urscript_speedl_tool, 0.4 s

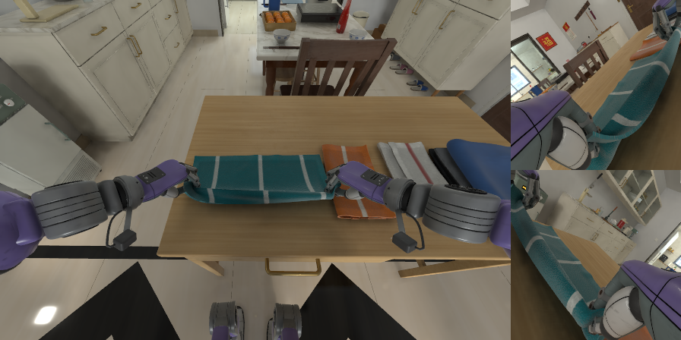R 196 404 225, -18 95 26, -56 -31 77, 0, tips 11 41 124, 22 50 125, 4 54 126, -13 47 122. L -164 400 226, 18 95 25, -57 31 -76, 0, tips 12 -51 119, 22 -56 125, 4 -60 126, -12 -51 122. Base. Head 0 54. Camera 1213, 0 81 58, 100 0 0

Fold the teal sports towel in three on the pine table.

speedl(in_tool([0.004, 0.001, 0.016, 0.09, 0.02, -0.05]), a=5) # right
rq_move(254) # right
set_thumb([0.000, 0.000, 0.000]) # right
set_index([0.000, 0.000, 0.000]) # right
set_middle([0.000, 0.000, 0.000]) # right
set_ring([0.000, 0.000, 0.000]) # right
speedl(in_tool([0.004, 0.000, 0.020, -0.04, 0.03, 0.06]), a=5) # left
rq_move(255) # left
set_thumb([0.000, 0.000, 0.000]) # left
set_index([0.000, 0.000, 0.000]) # left
set_middle([0.000, 0.000, 0.000]) # left
set_ring([0.000, 0.000, 0.000]) # left
set_base([0.000, 0.000, 0.000])
set_head([0.00, 0.00])
